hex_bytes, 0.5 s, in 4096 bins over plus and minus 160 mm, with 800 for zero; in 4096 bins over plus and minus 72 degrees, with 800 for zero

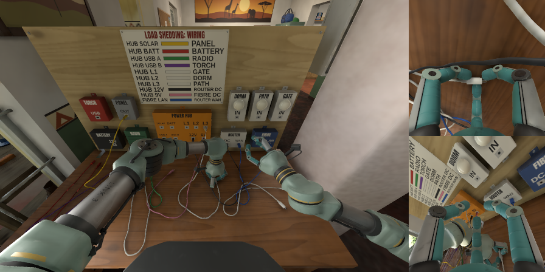R 202 352 429, -31 0 95, 16 99 6, 32, tips 0 -24 147, 21 12 147, -21 12 147. L 50 610 436, 0 100 0, -71 0 70, 22, tips 0 19 132, 17 -9 132, -16 -10 132. Base. Head 0 36. Camera 608, 0 59 81, 100 0 0

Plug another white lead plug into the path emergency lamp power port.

800800800800800800C80800800800800800800800800800800800800800800800E958007C18027E880480480080E805800800800800800
